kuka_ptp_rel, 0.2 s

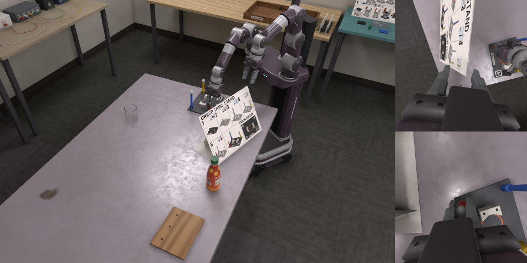R joints -27 53 14 63 -2 30 2, 589 81 84, 31 14 -94, 45 -89 2, 23. L joints 8 8 -6 114 -3 49 5, 438 247 330, 26 7 -96, 19 -98 -2, 50. Torso joints 645. Base. Camera 1464 1490 1341, -36 -65 -67, -88 48 1

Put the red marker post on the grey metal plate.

R: PTP_REL {A1 0.01, A2 0.49, A3 0.12, A4 -0.22, A5 -0.01, A6 -0.39, A7 0.01}
R: GRIP(0.0)
